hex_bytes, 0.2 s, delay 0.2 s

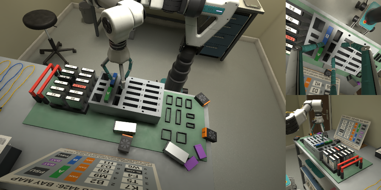R -52 556 443, 1 100 1, 98 -1 -22, 68, tips 0 -43 199, 34 19 199, -34 20 199. Base. Camera 1538, 8 83 55, 100 -10 0

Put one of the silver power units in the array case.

6C59F680680780089CA1D8008147FD800800800800800800800800800
